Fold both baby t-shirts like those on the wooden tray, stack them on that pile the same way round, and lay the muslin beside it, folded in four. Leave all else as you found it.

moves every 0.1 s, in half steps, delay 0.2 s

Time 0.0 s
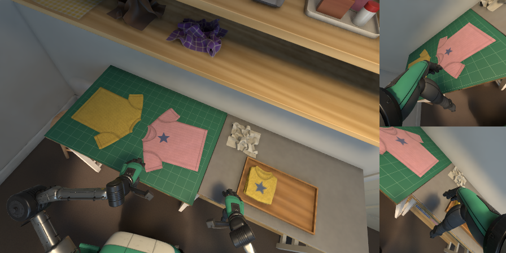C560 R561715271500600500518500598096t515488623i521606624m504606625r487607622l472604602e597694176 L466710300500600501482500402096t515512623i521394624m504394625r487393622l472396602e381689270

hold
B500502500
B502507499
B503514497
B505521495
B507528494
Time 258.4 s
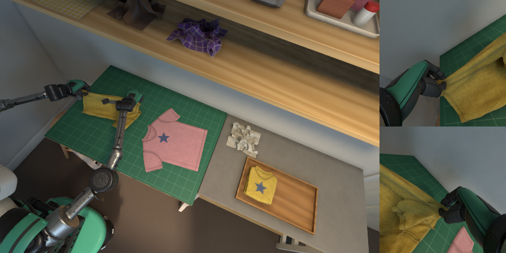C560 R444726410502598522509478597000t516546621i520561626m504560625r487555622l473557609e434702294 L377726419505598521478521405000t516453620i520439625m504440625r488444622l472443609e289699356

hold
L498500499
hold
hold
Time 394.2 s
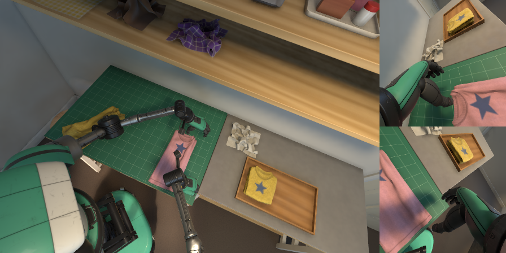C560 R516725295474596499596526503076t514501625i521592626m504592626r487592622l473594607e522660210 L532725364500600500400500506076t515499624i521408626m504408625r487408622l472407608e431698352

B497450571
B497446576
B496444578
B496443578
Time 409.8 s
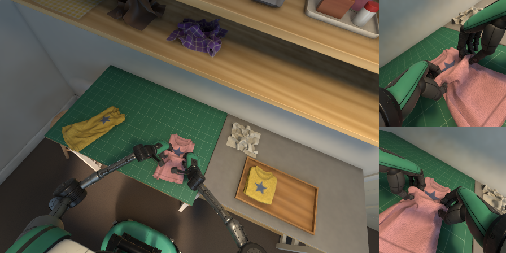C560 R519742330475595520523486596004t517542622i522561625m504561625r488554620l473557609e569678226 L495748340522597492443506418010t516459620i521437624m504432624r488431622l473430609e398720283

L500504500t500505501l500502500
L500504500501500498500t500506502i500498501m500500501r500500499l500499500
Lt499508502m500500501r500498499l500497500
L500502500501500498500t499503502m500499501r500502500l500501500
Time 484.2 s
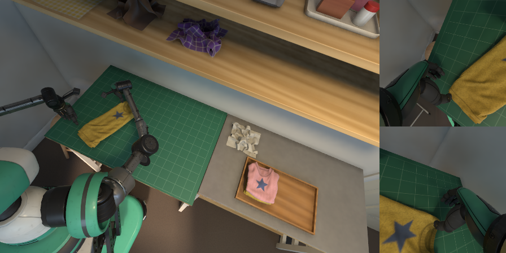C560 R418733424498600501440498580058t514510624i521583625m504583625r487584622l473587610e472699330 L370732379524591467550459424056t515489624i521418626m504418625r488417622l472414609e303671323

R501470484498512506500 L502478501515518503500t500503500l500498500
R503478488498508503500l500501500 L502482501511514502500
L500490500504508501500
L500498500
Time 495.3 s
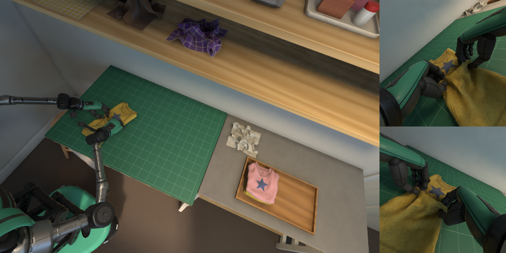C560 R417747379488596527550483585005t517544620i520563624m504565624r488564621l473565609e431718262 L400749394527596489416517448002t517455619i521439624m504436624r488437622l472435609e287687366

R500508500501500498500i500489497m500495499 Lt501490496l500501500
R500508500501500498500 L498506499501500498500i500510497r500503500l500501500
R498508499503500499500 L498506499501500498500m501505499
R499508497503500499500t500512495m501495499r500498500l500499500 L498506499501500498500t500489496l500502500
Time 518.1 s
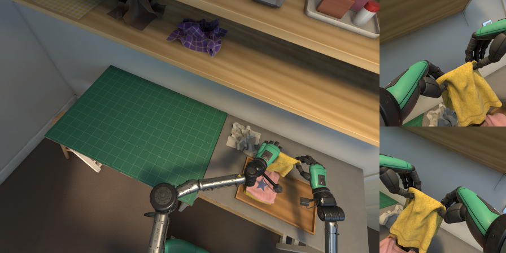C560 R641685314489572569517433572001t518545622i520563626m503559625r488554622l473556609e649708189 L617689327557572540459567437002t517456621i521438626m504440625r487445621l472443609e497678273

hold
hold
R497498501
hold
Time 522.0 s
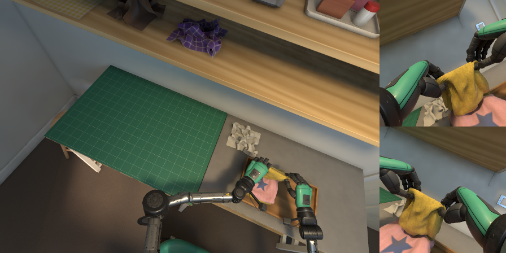C560 R635704301492563577515425564001t518545622i520563626m503559625r488554622l473556609e643723169 L612707314561564547464575445002t517456621i521438626m504440625r487445621l472443609e488697269

R487522475 L489520476501500498500
R489524476503500499500 L489520476504500498500
R491522477504500501500 L491522477504500498500
R491524477 L490524479504500498500e489514491
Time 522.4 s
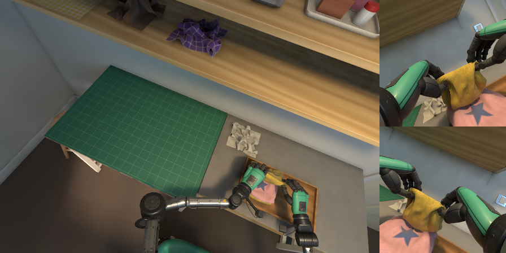C560 R632708295492562578514423562001t518545622i520563626m503559625r488554622l473556609e641726162 L609711308562562548465576446002t517456621i521438626m504440625r487445621l472443609e485701267

R491524477504500498500 L491522480504500498500
R491524480504500498500 L491522480504500498500
R493524481503500499500 L493522481
R492522483503500499500 L492522483502500497500
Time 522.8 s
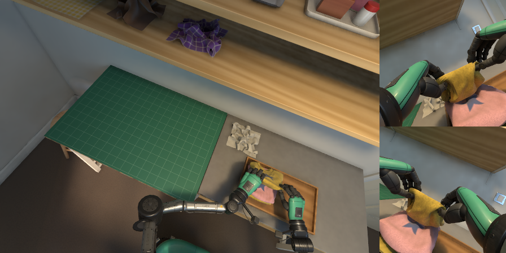C560 R631713290493560580514421560001t518545622i520563626m503559625r488554622l473556609e637728156 L607715304563560550466579448002t517456621i521438626m504440625r487445621l472443609e483705265

R494522484504500501500 L493522486504500498500
R494522484504500501500 L493522486504500498500
R494522487503500499500 L494520487
R495522490504498498500 L495520490501500498500
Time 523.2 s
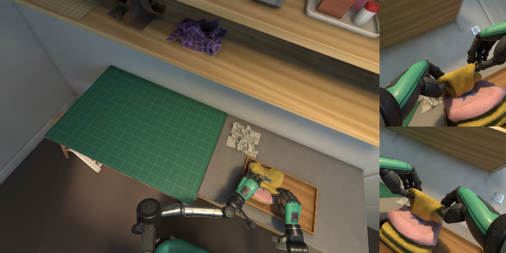C560 R629718287493558581514420558001t518545622i520563626m503559625r488554622l473556609e633731151 L606720300564558551467580450002t517456621i521438626m504440625r487445621l472443609e482709262

R497522491 L495520490504500498500
R495520490503500499500 L495520492
R497518491 L495518492503500499500e498506496
R497518491503500499500 L495516492501500498500e498504499
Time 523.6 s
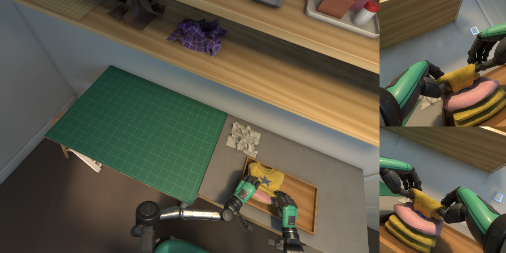C560 R628723284493556583513418556001t519545622i520563626m503559625r488554622l473556609e631731148 L605724298565556552468582452002t517456621i521438626m504440625r487445621l472443609e481712260

R498516492 L497514493501500498500
R499514494 L497514493501500498500
R499508497
L498502499
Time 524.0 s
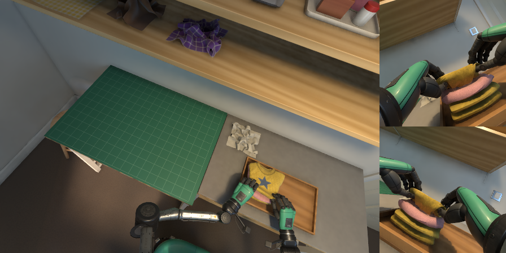C560 R627727283493554584513417555001t519545622i520563626m503559625r488554622l473556609e629733145 L604728296565555553469582453002t517456621i521438626m504440625r487445621l472443609e480714259

hold
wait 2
R498500496 L498500496
R497500493 L497502493
R497502491 L495502492
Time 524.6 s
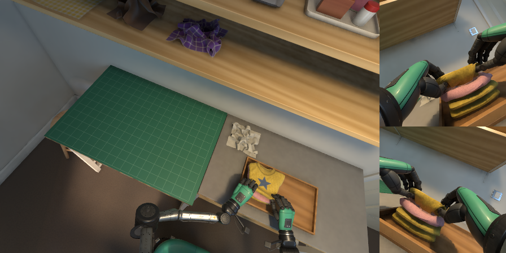C560 R627728282493554584513417555001t519545622i520563626m503559625r488554622l473556609e628733145 L604729296565554553469583453002t517456621i521438626m504440625r487445621l472443609e480714258

R498500492t499517492 L495502492
R498498496t499510496i501486496m501496498r500502500l499502500 L498498496t500491496i499512496m501505498r500498500l500498500
R500496500t497498500i501492498m501499499r500505500l499505500 L502494501t499503501i500505498m500501499r500495500l500495500
R501492503t496484502i501502499m500506500r500511500l500509500 L502492504t498515503i500497499m500494500r501491500l500489500
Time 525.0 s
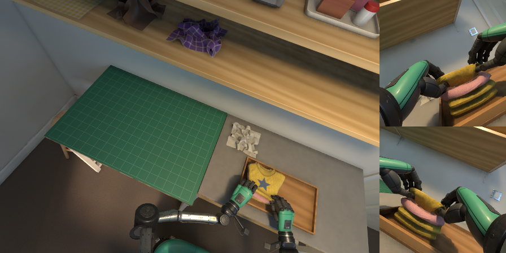C560 R627728281493554584513417555001t519545622i520563626m503559625r488554622l473556609e628733143 L603730294565554553469583453002t517456621i521438626m504440625r487445621l472443609e479715258

R501492506t496489502i500498499m500501500r500506500l500505500 L502492504t498512503i500500499m500498500r500494500l500494500
R501492506t497485501i500505499m500506500r500508500l500508500 L502492504t499516502i500493500m500492500r500491500l500492500
R501492506t499494501i500502500m500501500r500502500l500503500 L504490505t500506501i500498501m500498500r500497500l500498500
R501490506t500492500i500508500m500507500r500507500l500508500 L504490505t500507500i500493501m500493500r500493500l500493500
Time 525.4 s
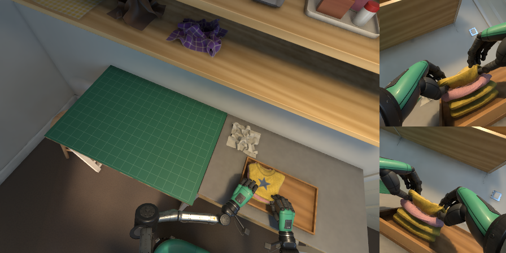C560 R627727281493554584513417555014t516534624i521562625m504563625r488562622l473563609e628733144 L603728295565554553469583453015t515467624i521437625m504437625r488438621l472435609e479714258

R501492503t500499500i500503500m500502500r500503500l500503500 L502492501t500501500i500498500m500499500r500498500l500498500
R497494491t500494500i500507500m500507500r500508500l500508500 L494496491t500506500i500493500m500493500r500493500l500493500
R492496476t500492500i500508500m500509500r500509500l500509500 L487498480t500507500i500492500m500492500r500492500l500492500
R488496466i500508500m500508500 L484498470m500493500
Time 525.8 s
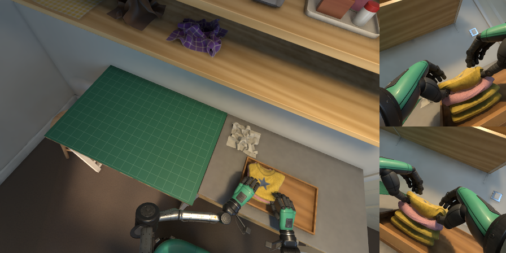C560 R627726282493554584513417555027t515525624i521568625m504568625r488568622l472570609e629733145 L604727296565554553469583453029t515475625i521432626m504431625r487431621l472429609e480714259

R488496464499500502500l500504500 L481498466499500502500e482498498
R492496464 L482496469t500502500
R495496468496500502500 L483494475496500502500
R500494478494500501500 L484494480495500504500
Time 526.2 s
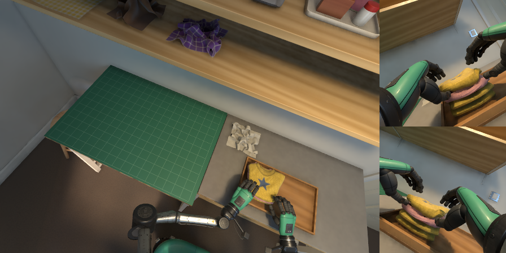C560 R625725276493554584513417555043t515518624i521576625m504576625r488577622l473579609e627732139 L601726290565555553469583453043t515482625i521424626m504424625r487424621l472421609e477714258

R502492487492500502500 L484490487494500506500
R507486490487502501500 L485484493490498508500
R510480492482504502500 L487478498486496510500
R512472493477506502500 L486474500483494515500
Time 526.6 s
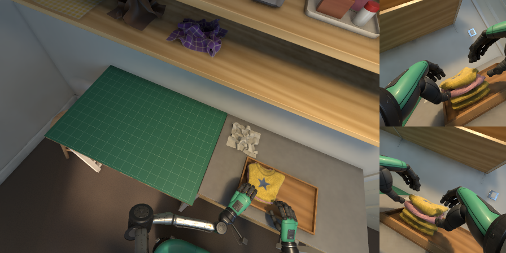C560 R625724271493557582514420558044t515518624i521576625m504576625r488577622l472579609e627730134 L597725286564558551467580450044t515483625i521424626m504424625r487423621l472421609e473713258

R513470494473506501500 L486470500479494517500
R513468494470508502500 L486468500477494521500e507460526
R515466495468508501500e554470538 L487466501476494522500e513456528
R515466495468508501500 L486466503477494521500
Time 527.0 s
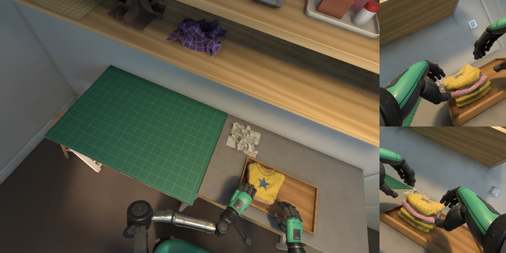C560 R627719269494570571517430570044t515518624i521576625m504576625r488577622l472579609e633727137 L594720286555570546462570439044t515483625i521424626m504424625r487423621l472421609e473709261

R516470498470506502500 L487470506478494519500
R516474501473506501500 L489472510480494520500
R518474505474506500500 L491474513482494520500
R520476510476504501500 L494476520484496518500
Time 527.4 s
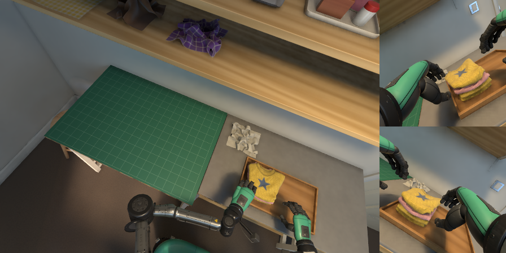C560 R630713268496584554522448582044t515518624i521576625m504576625r488577622l472579609e644721145 L590714286542584535456553427044t515483625i521424626m504424625r487423621l472421609e475700266

R522478514476504501500 L495478523482496517500
R523478520477504502500 L497476527482496517500
R522480521478504500500 L499478528485496516500
R522482521479504499500 L501480527486496515500
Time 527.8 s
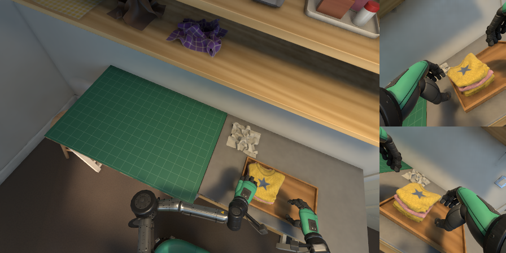C560 R634709269497592538526464590044t515518624i521576625m504576625r488577622l472579609e651714157 L588710290529592525453536420044t515483625i521424626m504424625r487423621l472421609e480695269

R522482521481504500500 L500482529487496513500
R521484523483502501500 L501484527490498512500
R519486522486502500500 L501484527491498511500
R516488520487502498500 L501488524491498511500e517476506
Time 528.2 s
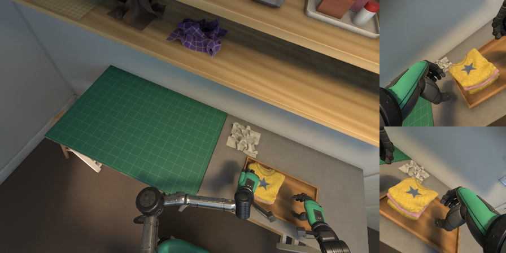C560 R639705273498597523528478593044t515518624i521576625m504576625r488577622l472579609e654709170 L588706295518597515452522415044t515483625i521424626m504424625r487423621l472421609e485689271

R514488516488502500500 L501488520492500509500
R508492510 L501492513
hold
R501500498500500500500 L498500499500498500500
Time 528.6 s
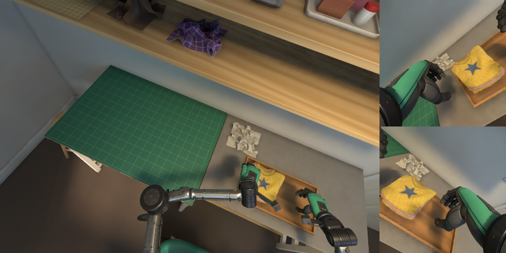C560 R642703277498599513529488595044t515518624i521576625m504576625r488577622l472579609e654706179 L588704300510599508451512414044t515483625i521424626m504424625r487423621l472421609e489685272

L499500497
hold
L499500502500502500500
R506498502501494498500 L496500507500506500500
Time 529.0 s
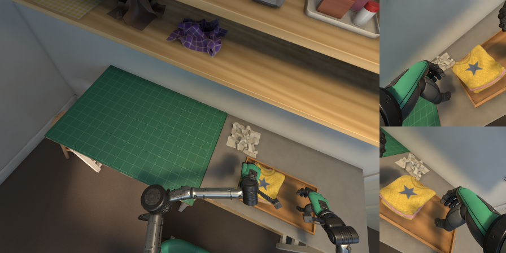C560 R643702277498599512529489595044t515518624i521576625m504576625r488577622l472579609e654705180 L588703301510599507452511413044t515483625i521424626m504424625r487423621l472421609e490685272

R512498503501490498500t500498500i500501500m500501500r500501500l500501500 L492498512503512499500t500501500i500499500m500499500r500499500l500499500
R518500505501486498500 L490500515503516499500
R520504506502484497500t500498500i500502500m500502500r500502500l500502500 L488502518503518499500t500502500i500498500m500498500r500498500l500498500
R519506508502482497500m500502500 L489506521504520501500m500498500r500498500l500498500
